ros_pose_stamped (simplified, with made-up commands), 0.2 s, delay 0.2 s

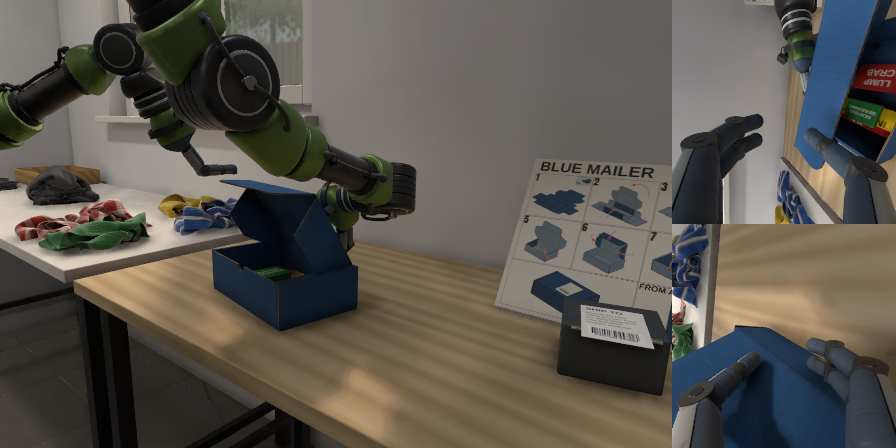R 589 40 92, 4 65 -76, 44 -70 -57, 50, tips 0 -35 146, 12 33 147, -12 33 147. L 437 77 277, 90 1 -43, -43 -7 -90, 45, tips 0 31 145, 12 -31 146, -12 -31 146. Base. Camera 77 -726 330, 58 79 -21, 81 -59 1
right_pose: {position: {x: 0.5889, y: 0.0404, z: 0.0925}, orientation: {x: -0.916, y: -0.206, z: -0.094, w: 0.331}}
right_gripper: {position: 0.0504}
right_thumb: {thumb_x: 0.0000, thumb_y: -0.0348, thumb_z: 0.1457}
right_index: {index_x: 0.0115, index_y: 0.0326, index_z: 0.1466}
right_middle: {middle_x: -0.0115, middle_y: 0.0327, middle_z: 0.1467}
left_pose: {position: {x: 0.4365, y: 0.0768, z: 0.2773}, orientation: {x: -0.622, y: 0.573, z: -0.388, w: 0.367}}
left_gripper: {position: 0.0450}
left_thumb: {thumb_x: 0.0000, thumb_y: 0.0314, thumb_z: 0.1453}
left_index: {index_x: 0.0115, index_y: -0.0306, index_z: 0.1463}
left_middle: {middle_x: -0.0115, middle_y: -0.0308, middle_z: 0.1462}
base: {forward: 0.0000, left: 0.0000, turn_left: 0.000}

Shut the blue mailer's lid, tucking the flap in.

right_pose: {position: {x: 0.5872, y: 0.0407, z: 0.0921}, orientation: {x: -0.919, y: -0.191, z: -0.089, w: 0.332}}
right_gripper: {position: 0.0501}
right_thumb: {thumb_x: 0.0000, thumb_y: -0.0339, thumb_z: 0.1457}
right_index: {index_x: 0.0115, index_y: 0.0329, index_z: 0.1466}
right_middle: {middle_x: -0.0115, middle_y: 0.0330, middle_z: 0.1467}
left_pose: {position: {x: 0.4636, y: 0.0431, z: 0.2768}, orientation: {x: -0.616, y: 0.597, z: -0.360, w: 0.366}}
left_gripper: {position: 0.0454}
left_thumb: {thumb_x: 0.0000, thumb_y: 0.0308, thumb_z: 0.1452}
left_index: {index_x: 0.0115, index_y: -0.0303, index_z: 0.1464}
left_middle: {middle_x: -0.0115, middle_y: -0.0302, middle_z: 0.1460}
